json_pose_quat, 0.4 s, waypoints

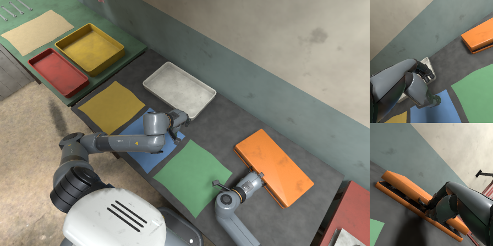R 502 -205 47, 57 -23 -79, 72 -31 62, 0, tips 17 37 124, 24 51 125, 6 53 124, -14 43 56. L 464 161 185, 1 0 -100, -100 6 -1, 49, tips 17 -14 124, 26 -79 125, 6 -79 125, -13 -40 67. Base. Camera 133 -75 977, 40 26 -88, 54 -84 0
{"right": {"position": [0.502, -0.205, 0.047], "rotation": [0.268, 0.789, 0.522, 0.184], "gripper": 0.000, "thumb": [0.017, 0.037, 0.124], "index": [0.024, 0.051, 0.125], "middle": [0.006, 0.053, 0.124], "ring": [-0.014, 0.043, 0.056]}, "left": {"position": [0.464, 0.161, 0.185], "rotation": [0.005, -0.685, 0.728, -0.006], "gripper": 0.049, "thumb": [0.017, -0.014, 0.124], "index": [0.026, -0.079, 0.125], "middle": [0.006, -0.079, 0.125], "ring": [-0.013, -0.040, 0.067]}, "base": [0.000, 0.000, 0.000]}

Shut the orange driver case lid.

{"right": {"position": [0.501, -0.204, 0.039], "rotation": [0.275, 0.787, 0.519, 0.188], "thumb": [0.017, 0.048, 0.120], "index": [0.023, 0.043, 0.121], "middle": [0.006, 0.052, 0.123], "ring": [-0.013, 0.043, 0.056]}, "left": {"thumb": [0.017, -0.015, 0.124]}, "base": [0.000, 0.000, -0.001]}
